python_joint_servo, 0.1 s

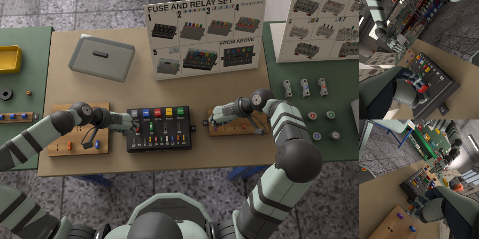R joints 147 19 -14 103 -47 -47 -79, 442 -211 957, -1 8 -100, -1 100 8, 1, tips 13 31 104, 19 46 105, 6 45 105, -8 34 50. L joints 134 44 48 114 26 -33 -93, 432 107 954, 1 -4 -100, -5 100 -4, 18, tips 13 -24 105, 20 -54 105, 5 -55 105, -8 -34 56. Torso joints 660. Base. Camera 159 -68 1897, 31 -1 -95, -4 -100 -1
right.servo_j([2.565, 0.337, -0.250, 1.806, -0.819, -0.817, -1.379])
right.gripper.move(0.001)
right.move_thumb(0.013, 0.031, 0.104)
right.move_index(0.019, 0.046, 0.105)
right.move_middle(0.006, 0.045, 0.105)
right.move_ring(-0.008, 0.034, 0.050)
left.servo_j([2.332, 0.775, 0.834, 1.989, 0.453, -0.578, -1.631])
left.gripper.move(0.018)
left.move_thumb(0.013, -0.024, 0.105)
left.move_index(0.020, -0.054, 0.105)
left.move_middle(0.005, -0.055, 0.105)
left.move_ring(-0.008, -0.034, 0.056)
torso.move(0.660)
base.move(0.000, 0.000, 0.000)

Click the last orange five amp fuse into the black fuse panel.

right.servo_j([2.589, 0.253, -0.170, 1.889, -0.794, -0.717, -1.325])
right.gripper.move(0.000)
right.move_thumb(0.014, 0.039, 0.102)
right.move_index(0.019, 0.043, 0.103)
right.move_middle(0.005, 0.040, 0.103)
right.move_ring(-0.008, 0.035, 0.048)
left.servo_j([2.424, 0.900, 0.733, 2.019, 0.515, -0.662, -1.758])
left.move_middle(0.005, -0.054, 0.105)
left.move_ring(-0.008, -0.034, 0.055)
